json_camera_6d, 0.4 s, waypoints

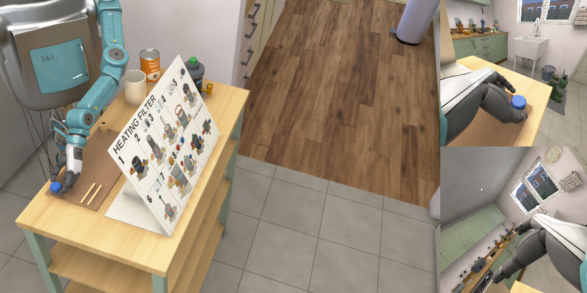R -716 -273 1050, 99 17 2, -9 59 -80, 96, tips 15 -12 123, 21 106 124, 4 106 125. L -512 122 1371, -60 77 22, -58 -61 54, 32, tips 15 -15 124, 15 -79 125, 6 -44 74. Base. Camera 1126, 8 -71 -70
{"right": {"position": [-0.716, -0.273, 1.050], "rotation": [0.148, -0.791, -0.593, -0.087, 0.587, -0.805], "gripper": 0.096, "thumb": [0.015, -0.012, 0.123], "index": [0.021, 0.106, 0.124], "middle": [0.004, 0.106, 0.125]}, "left": {"position": [-0.512, 0.122, 1.371], "rotation": [-0.548, -0.200, -0.812, -0.583, -0.605, 0.542], "gripper": 0.032, "thumb": [0.015, -0.015, 0.124], "index": [0.015, -0.079, 0.125], "middle": [0.006, -0.044, 0.074]}, "base": [0.000, 0.000, 0.000]}

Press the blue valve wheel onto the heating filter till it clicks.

{"right": {"position": [-0.716, -0.274, 1.050], "rotation": [0.148, -0.791, -0.593, -0.087, 0.587, -0.805], "gripper": 0.096, "thumb": [0.015, -0.012, 0.123], "index": [0.021, 0.106, 0.124], "middle": [0.004, 0.106, 0.125]}, "left": {"position": [-0.514, 0.125, 1.373], "rotation": [-0.548, -0.200, -0.812, -0.583, -0.604, 0.543], "gripper": 0.021, "thumb": [0.015, -0.022, 0.124], "index": [0.015, -0.072, 0.125], "middle": [0.006, -0.044, 0.074]}, "base": [0.000, 0.000, 0.000]}
